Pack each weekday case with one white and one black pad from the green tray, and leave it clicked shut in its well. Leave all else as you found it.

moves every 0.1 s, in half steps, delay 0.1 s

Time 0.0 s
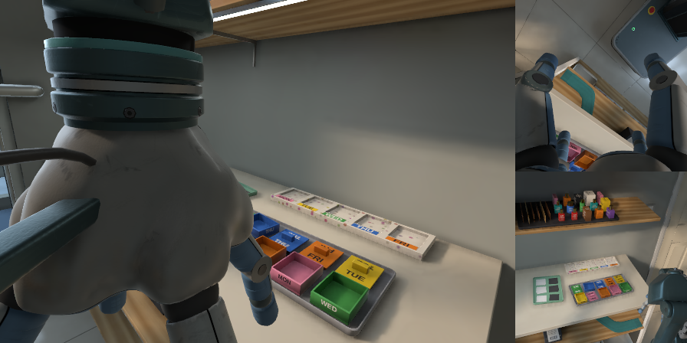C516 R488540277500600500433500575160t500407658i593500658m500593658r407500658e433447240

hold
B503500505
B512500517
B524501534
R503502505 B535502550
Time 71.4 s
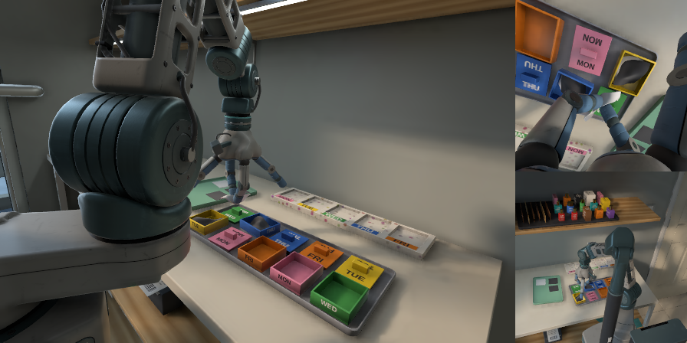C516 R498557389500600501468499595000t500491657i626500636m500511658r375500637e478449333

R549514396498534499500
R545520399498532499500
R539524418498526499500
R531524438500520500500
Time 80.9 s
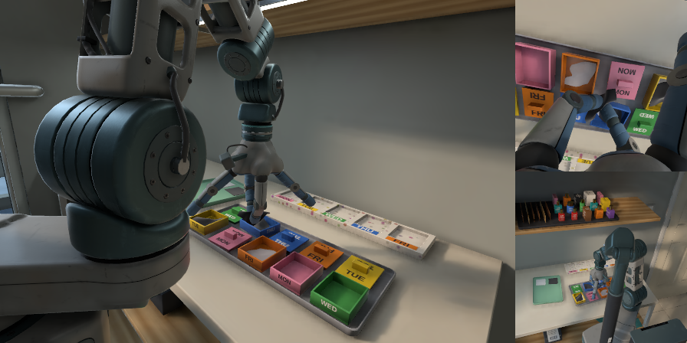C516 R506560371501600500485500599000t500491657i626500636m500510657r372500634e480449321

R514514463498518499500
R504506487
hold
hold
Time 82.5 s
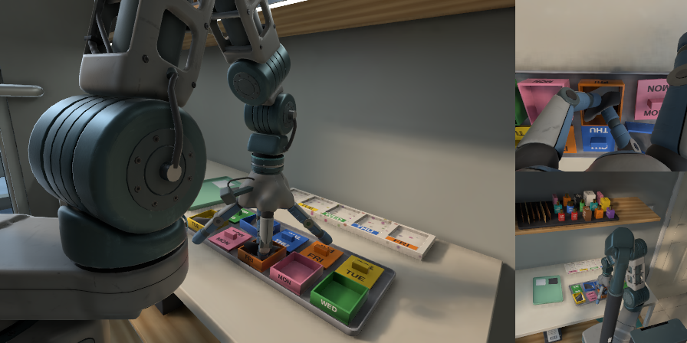C516 R509570364500600500495500600014t500483657i626500636m500516657r372500634e484450324

Rm500508500
hold
hold
hold
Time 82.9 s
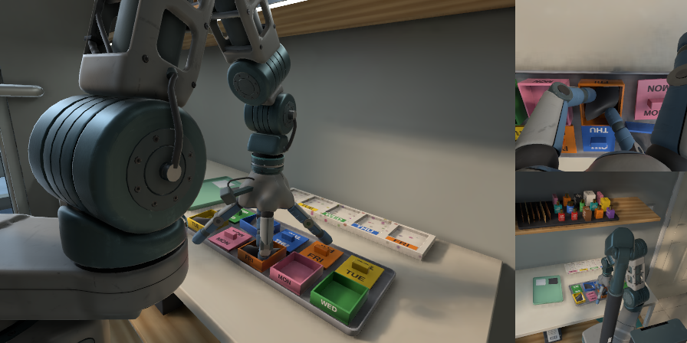C516 R509570364500600500495500600029t500476658i626500636m500524657r372500634e484450324

hold
hold
hold
hold
R498468506500504500500t500503499i498500502m500497499r504500504
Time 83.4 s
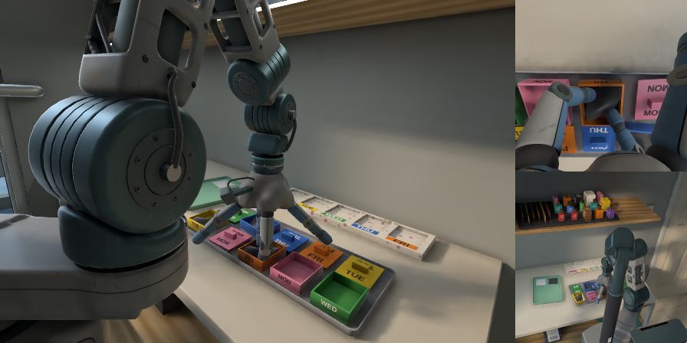C516 R509570364500600500495500600030t500476658i626500636m500524657r372500634e484450324

R496440518500508500500t500506497i496500504m500491496r506500506
R486438550500516500500t500502499i498500502m500497499r504500504
R477458585500524500500t500499501m500502501r501500501
R471476608500528500500t500497502m500504502
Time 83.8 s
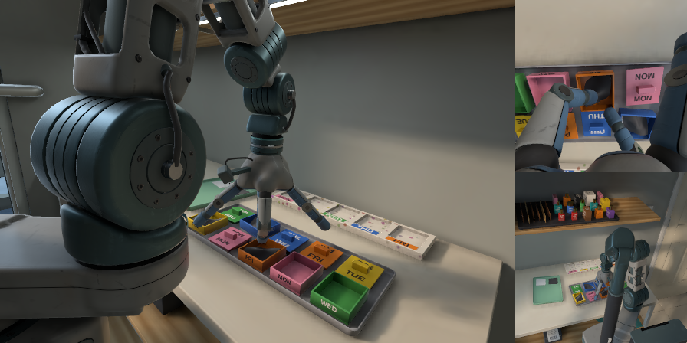C516 R507559374500600500507500600022t500479656i623500638m500520656r376500639e479449324

R469490614500530500500
R469496614500530500500
R470498617500530500500
R469496614502528501500e498522584
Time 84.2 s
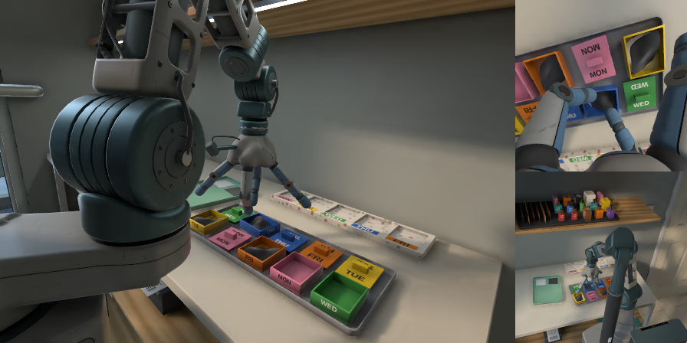C516 R500558398500600499529500596026t500477658i624500638m500522657r376500638e479452343

R469496614502528501500e496526583
R470496612502528501500
R469498614500530500500
R469498614501530498500
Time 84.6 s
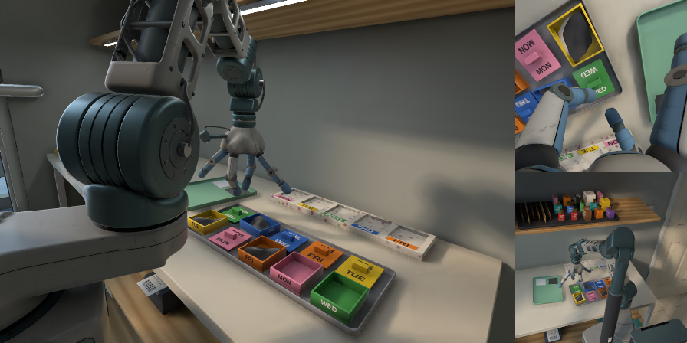C516 R494557422500600499548501587027t500477658i624500638m500523657r376500638e477458361

R471498615503528499500
R471500615503528499500
R472502613503528499500
R470510610502528501500
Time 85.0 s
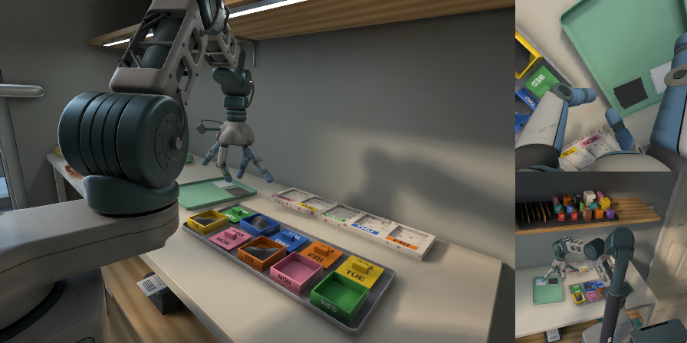C516 R488557443500600499564501577027t500477658i624500638m500523657r376500638e472467381

R472516605502528501500
R478522587503524499500
R483520566503516499500
R491510535503508499500
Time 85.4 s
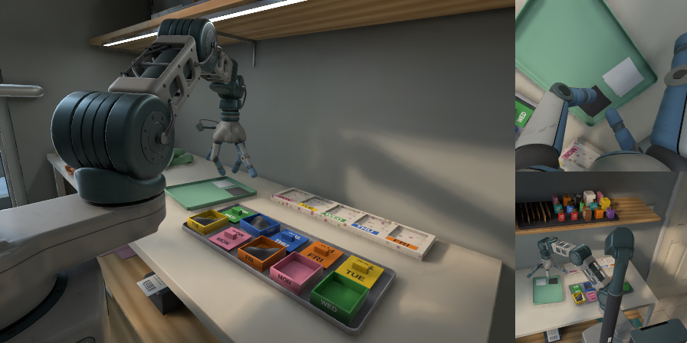C516 R482561465500600499578501563027t500477658i624500638m500523657r376500638e467481396

R498504512
hold
hold
R494516511500500500500t500496500m500504500
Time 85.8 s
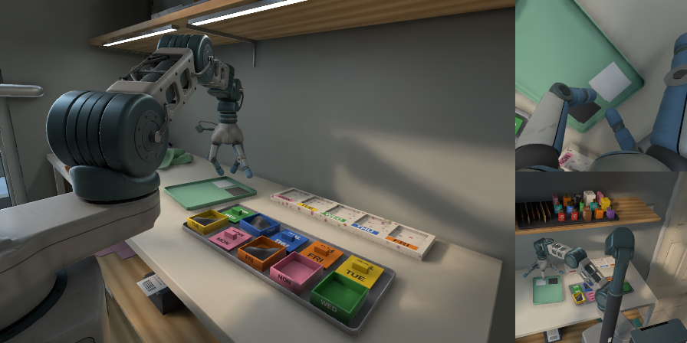C516 R482562467500600500579500562027t500477658i624500638m500523657r376500638e467482397

R487532519499502502500
R482542524
R485540520499502502500
R492534512
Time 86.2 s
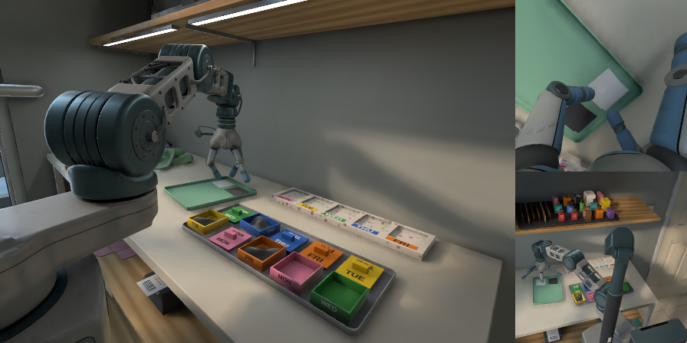C516 R479568470499600499579501561034t500473658i624500638m500526657r376500638e465490402

R496528505
R499514502
Rm500501501
Rm500501501
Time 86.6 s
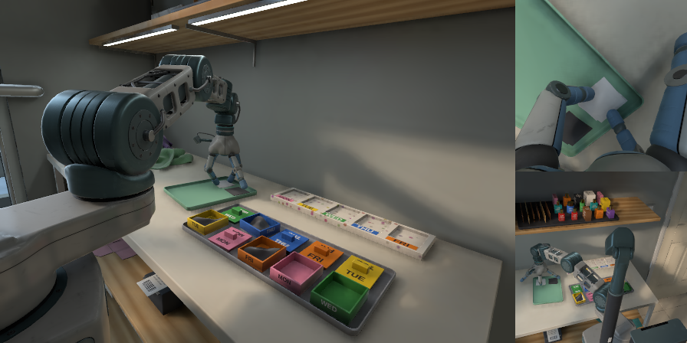C516 R478572472499600500580501560033t500473657i624500638m500526657r376500638e465492403

hold
Rt500487500m500503501r496500496
Rt500483501
Rt500482501i500500499r497500497
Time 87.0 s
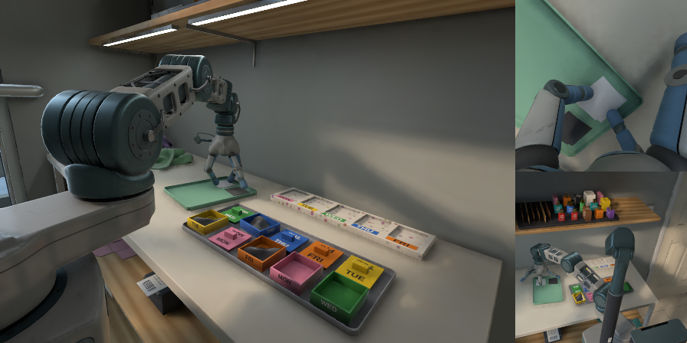C516 R478572472499600500580501560045t500461658i624500638m500525657r373500635e465492403

Rt500482500
hold
Ri501500499
hold
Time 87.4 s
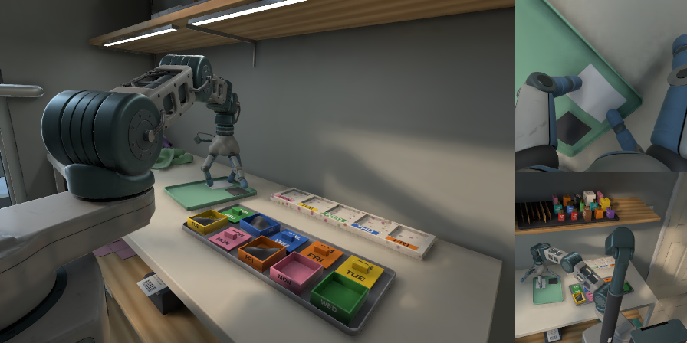C516 R478572472499600500580501560060t500446657i622500639m500525656r373500635e465492403

hold
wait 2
R498506499501500498500
hold
R501506498501500498500
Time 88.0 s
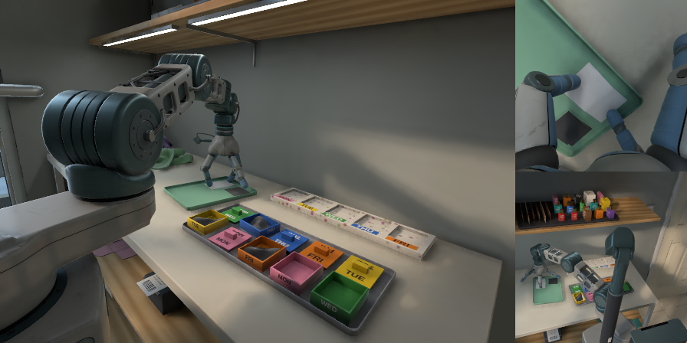C516 R478572472500600500580500560060t500447657i623500638m500526657r373500635e464491403

hold
hold
hold
Rt500477501
hold
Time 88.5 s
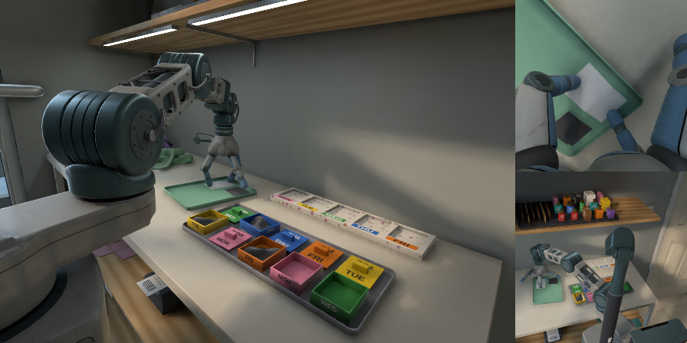C516 R478572472500600500580500560065t500443658i623500638m500527657r373500635e464491402

Rt500478500
R498508499t500489499
hold
hold
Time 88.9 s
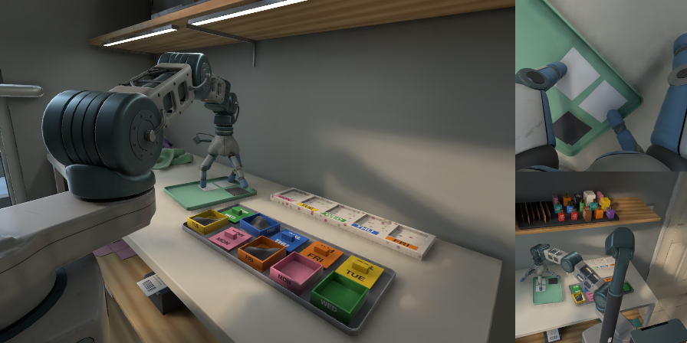C516 R479572472501600501580499560088t500420658i623500638m500527657r373500635e464491402

hold
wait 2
R497480497500506500500t500512500i502500499m500500501r503500503
R494458494500516500500
R488450486500534500500t500511500
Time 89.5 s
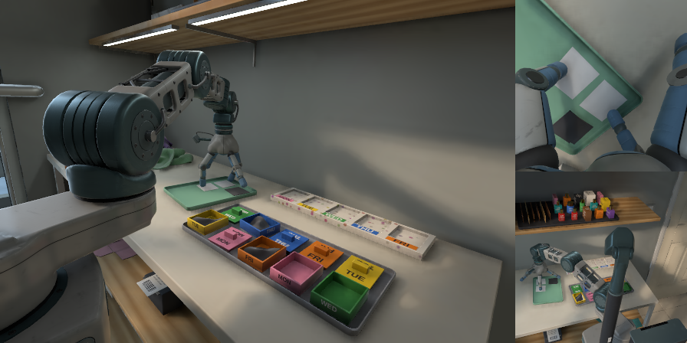C516 R478568471501600501583499556080t500429658i625500637m500527658r374500637e464488401

R478460476499550502500t500511500
R472474470499558502500t500512500
R469484465500560500500t500511500e491456470
R468492462500560500500t500512500
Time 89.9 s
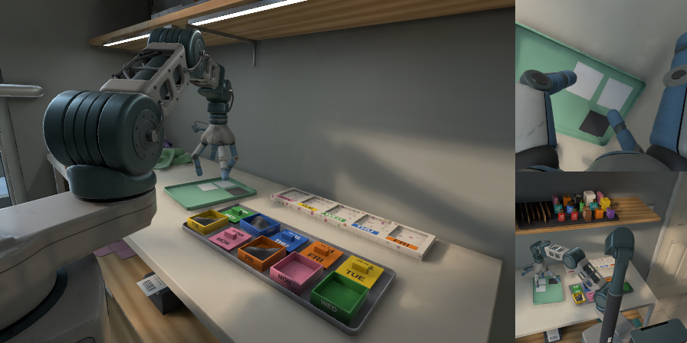C516 R472562465501600501598499519066t500442658i625500637m500527658r375500637e461478396

R466496462499558502500t500512500
R464498463499558502500t500512500
R469498467499554502500t500512500
R480498477498534499500t500513500
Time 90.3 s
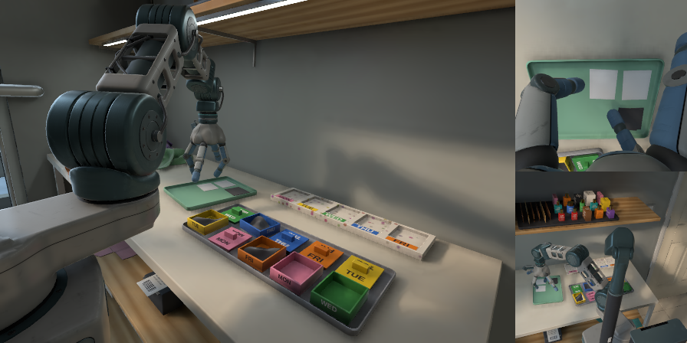C516 R465561457500600501596500474049t500459658i625500637m500527658r375500637e459470390

Rt500513500
Rt500507500m500499500
Rt500506497i497500503m500489495r502500502
R501504503t500497500i499500501m500508500r501500500
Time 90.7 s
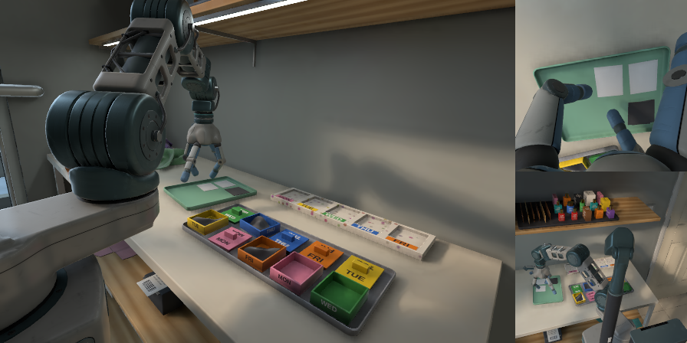C516 R465561456501600500596499472036t500469657i624500638m500524657r376500638e458469390

R503516511t500493500m500513500
R505530523501498503500t500493501i501500499m500514502
R506538527
R507540525500498500500r501500501
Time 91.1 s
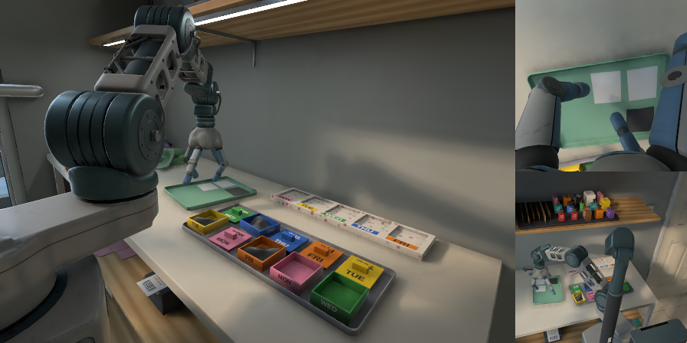C516 R466568461499600500596501473054t500463657i624500638m500536657r377500638e459474394

R503536516r501500502
R501528509
R503514503r499500499
hold
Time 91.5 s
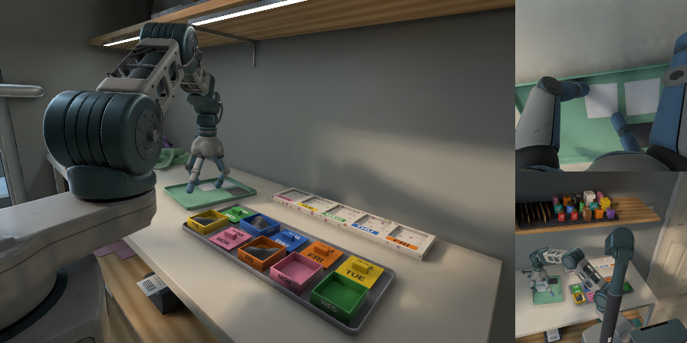C516 R466572463500600500596500473054t500463657i624500638m500536657r377500639e458478397

Rm500501500
Rm500502500
Rt500509500i502500498m500492500r496500495
R501504498
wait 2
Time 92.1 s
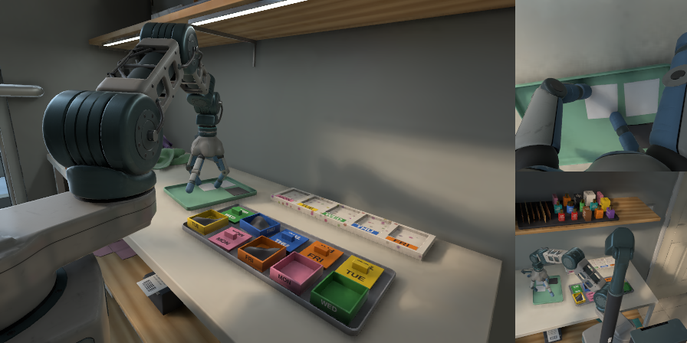C516 R466572463500600500596500473040t500471657i626500636m500530657r373500635e459478397

Rm500497501
Rm500497501
hold
hold
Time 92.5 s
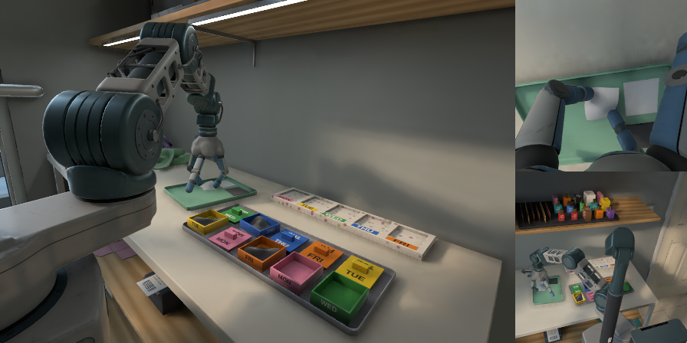C516 R466572463500600500596500473036t500472657i626500636m500527658r372500634e459478397

Rm500501500
Rm500502500
Rm500504499
Rm500505499
hold
R501504498m500502500
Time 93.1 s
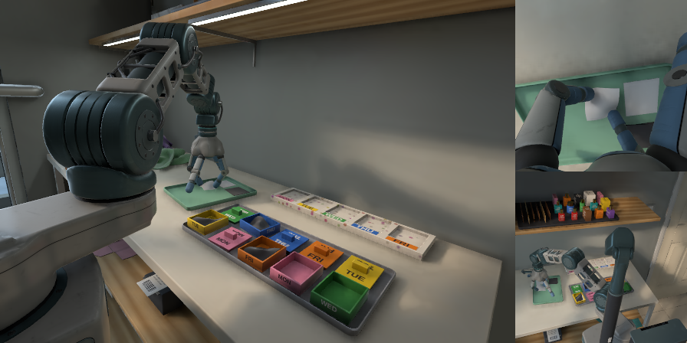C516 R466572463500600500596500473038t500473657i626500636m500530657r372500634e459478397

Rm500498501
Rt500509501m500499501
Rt500510502m500493501
Rt500510502m500493501
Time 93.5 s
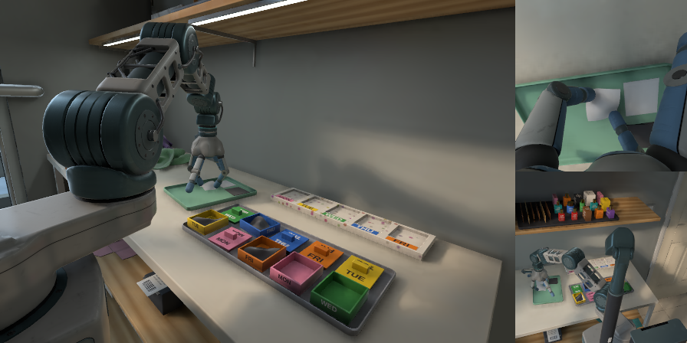C516 R466572463500600501596500473027t500482658i626500636m500528658r372500634e459478397

Rt500512499m500493501
Rm500493501
Rm500493501
Rm500493500
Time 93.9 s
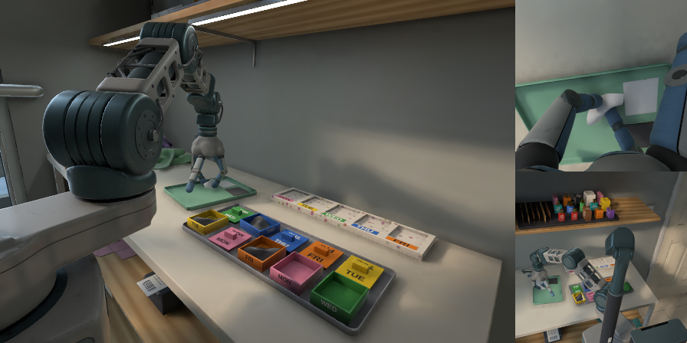C516 R466572463500600500596500473011t500491657i626500636m500521659r372500634e459478397

Rm500493500
R496508499499498502500m500493500
Rm500493500
R498506499m500493499
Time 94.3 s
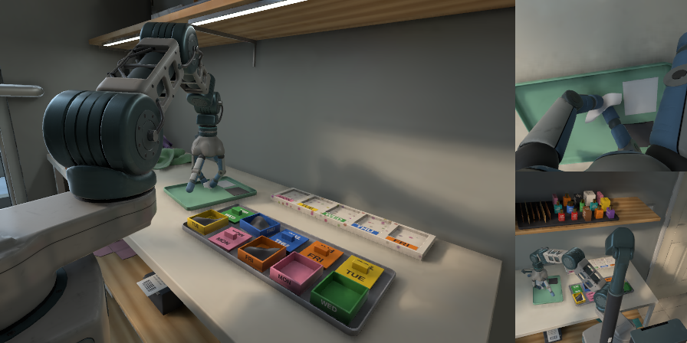C516 R466572463500600500596500474002t500492657i626500636m500513658r372500634e459478397

Rm500491498
Rm500489496
Rm500487494
Rm500486492
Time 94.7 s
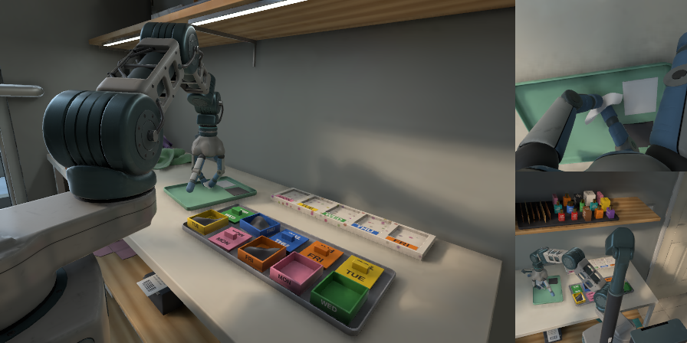C516 R466572463500600500596500474000t500490658i626500636m500509658r372500634e459478397

Rm500489493
Rm500491494
Rt500505498m500493495
R499492497500498500500t500507497
R502460492500492500500t500508497
R512432477500482500500t500505498m500494496
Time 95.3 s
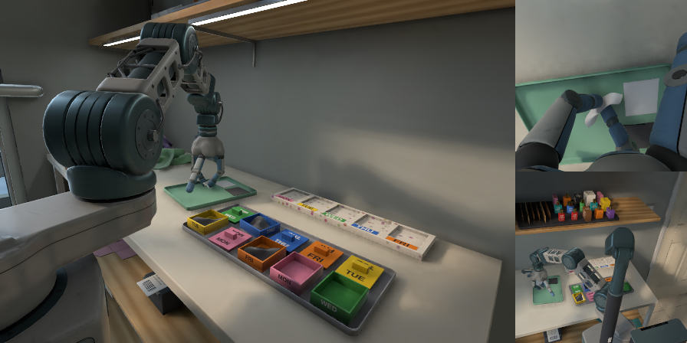C516 R466569462500600500597500476000t500491657i626500636m500510657r372500634e459476396

R530432440500466500500t500502499m500496498
R546452410500452500500t500501499m500496498
R558476393499448502500m500497498
R559492389497448501500
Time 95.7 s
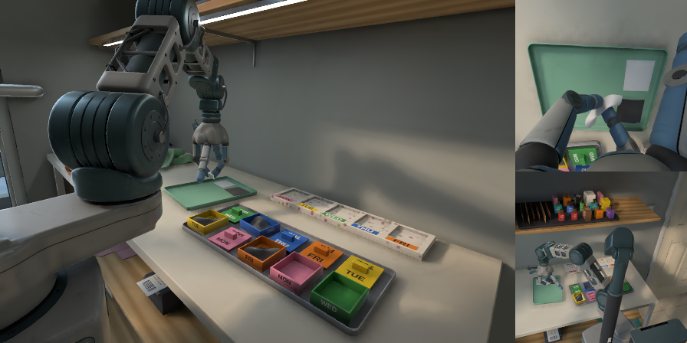C516 R473559449500600501600500502000t500491657i626500636m500511658r372500634e465463380

R558498386498448499500m500497499
R558498386498448499500
R558498386498448499500
R560498387497448501500e538476409
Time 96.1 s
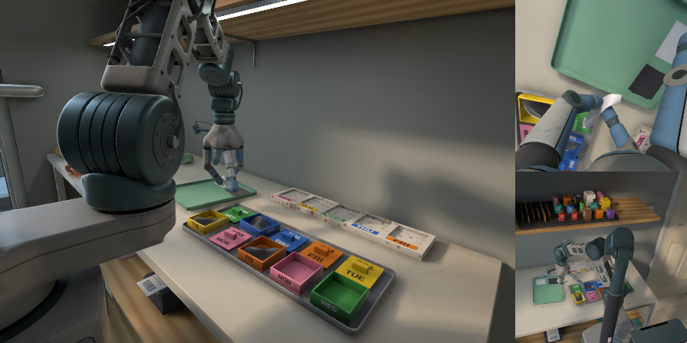C516 R487558422500600501590499544000t500491657i626500636m500510658r372500634e472455362

R558498386497448501500
R560496387499450502500
R557498388500448500500
R557498388498448499500
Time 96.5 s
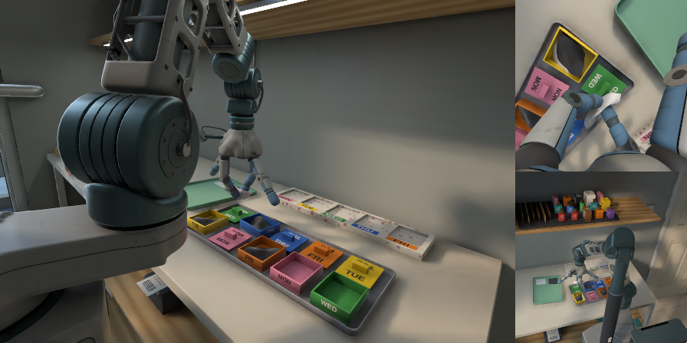C516 R498557401499600501571500571000t500491657i626500636m500510658r372500634e478451342

R558498386498448499500
R557498388498448499500
R557500388498448499500
R559506389498450499500
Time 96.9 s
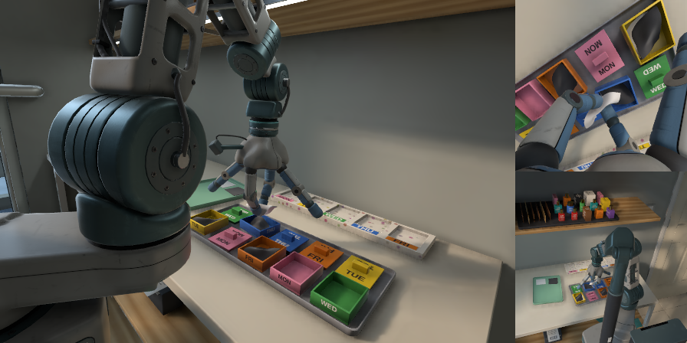C516 R510557377500600501539499592000t500491657i626500636m500510658r372500634e481449325

R558516393500450500500
R551522401500452500500
R541526419498460499500
R529522444498472499500
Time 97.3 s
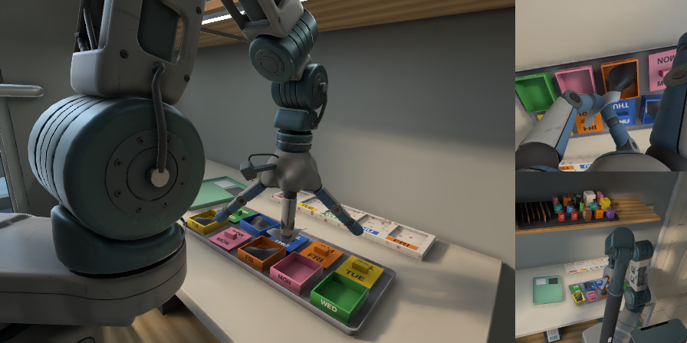C516 R523561353499600501501499600001t500491657i626500636m500510658r372500634e484449314

R515512473498486499500
hold
hold
hold
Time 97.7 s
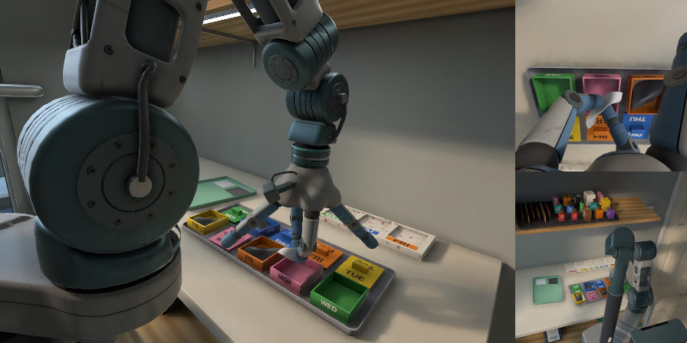C516 R524563350499600500495500600001t500491657i626500636m500510658r372500634e486449313

hold
R500518500
R500534500
R500538500
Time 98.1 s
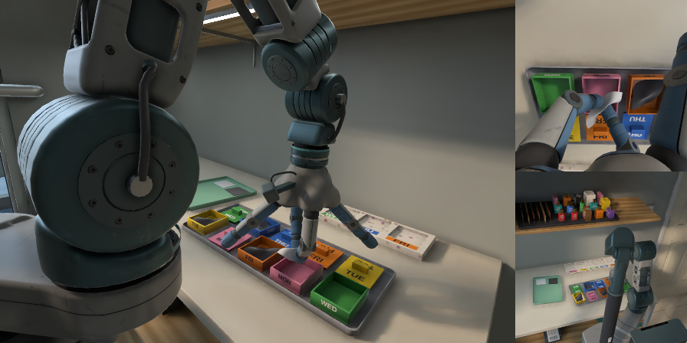C516 R524565350500600500495500600001t500491657i626500636m500510658r372500634e487450315

R500532500
R500518500
hold
hold
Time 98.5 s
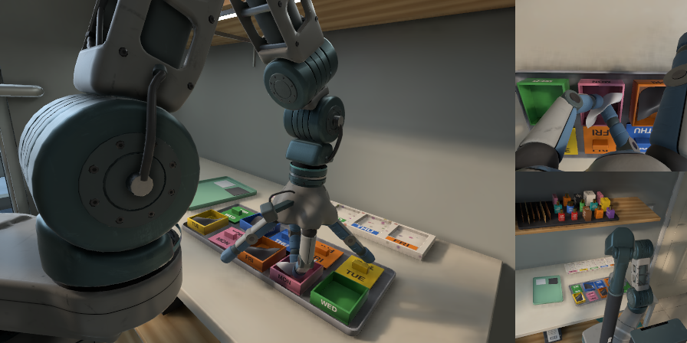C516 R524571350499600500495500600000t500491657i626500636m500510658r372500634e490451318

Rt500490500m500507500
Rt500489499
Rt500487500m500507500
Rm500507500
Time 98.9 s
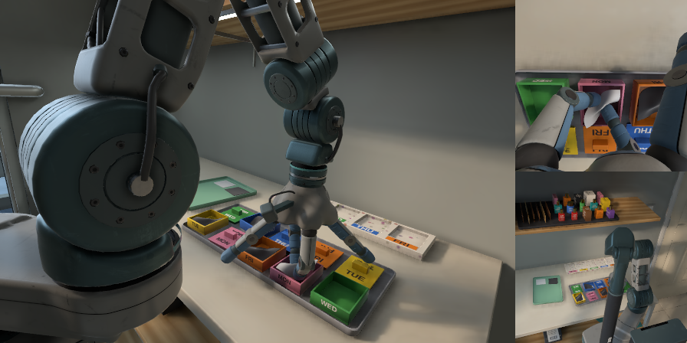C516 R524571350500600500495500600015t500482657i626500636m500516658r372500634e490451317

Rm500508500
hold
hold
hold
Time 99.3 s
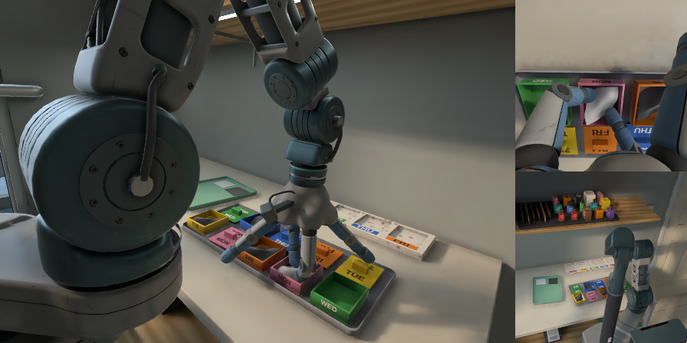C516 R524571350500600500495500600028t500476657i626500636m500524658r372500634e490451317

hold
R498470506500504500500i498500502m500499499r504500504
R494442517500508500500t500503499i496500504m500493498r505500505
R484438549500516500500t500499500i498500502m500499500r503500503
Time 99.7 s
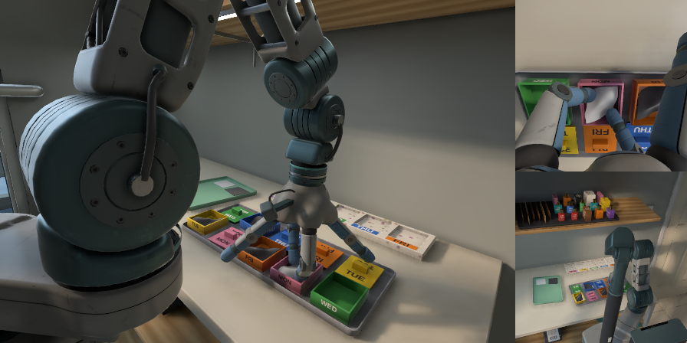C516 R524565351500600500498500600027t500477657i625500638m500522657r375500637e486450315

R475456582500524500500t500503499i498500502m500495498r503500502
R472476605500530500500t500500501i501500499m500503501r501500500
R469490610500530500500r500500499
R468496612500530500500t500499501i501500499r499500499
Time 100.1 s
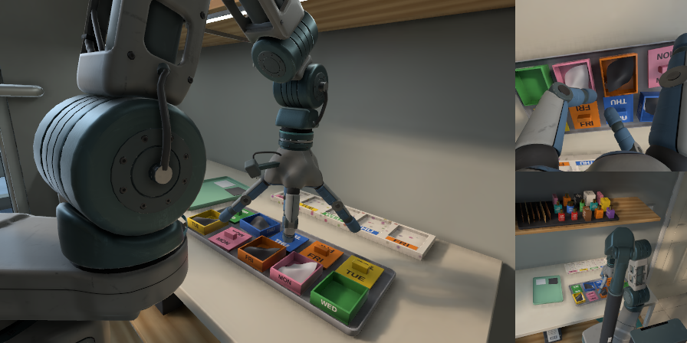C516 R518558371500600500518500598025t500478657i624500638m500522657r377500638e484449325

R467496613500528500500r500500501e504514573
R466496611500528500500r501500502
R467498609502530501500r500500501
R468498612502530501500
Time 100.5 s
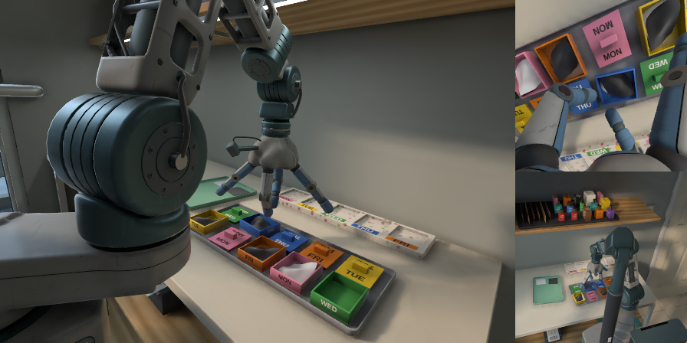C516 R511558395500600500539500592027t500477658i624500638m500523657r377500639e484453342

R468496612502528501500r499500499
R469496610500528500500
R468498612501530498500
R468500612503530499500
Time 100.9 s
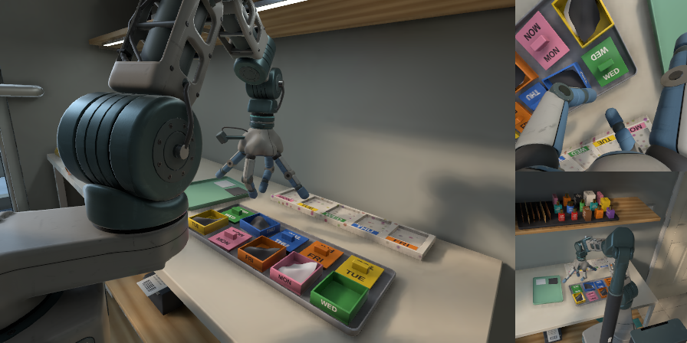C516 R505557415500600499555501583027t500477658i624500638m500523657r376500638e481458360

R469502610502528501500
R470510606502528501500
R471518602501526498500
R475522584501522498500
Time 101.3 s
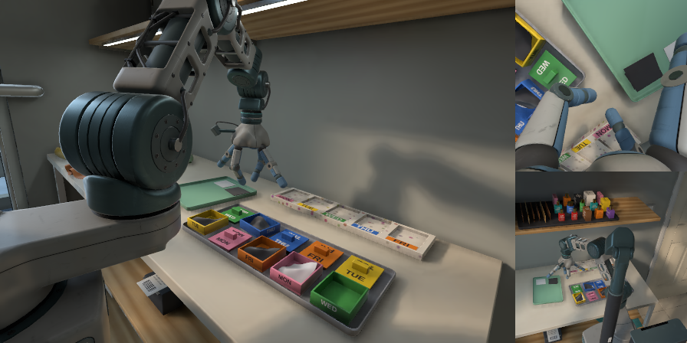C516 R498559441500600499573501568027t500477658i624500638m500523657r376500638e477467378

R481520563503518499500
R491512535
hold
hold
